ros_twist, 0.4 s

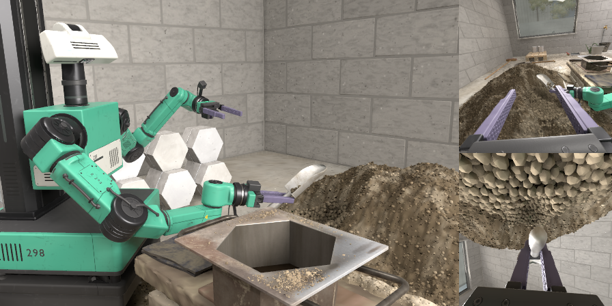R 645 69 250, 93 32 -17, -30 94 13, 17. L 454 340 473, 77 -61 -17, -62 -79 0, 80. Camera 580 -1072 633, -9 97 -21, 100 9 -3

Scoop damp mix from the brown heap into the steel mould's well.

right_twist: {linear: {x: 0.000, y: 0.000, z: 0.000}, angular: {x: 0.00, y: 0.00, z: 0.00}}
right_gripper: {position: 0.000}
left_twist: {linear: {x: 0.000, y: 0.000, z: 0.000}, angular: {x: 0.00, y: 0.00, z: 0.00}}
left_gripper: {position: 0.080}
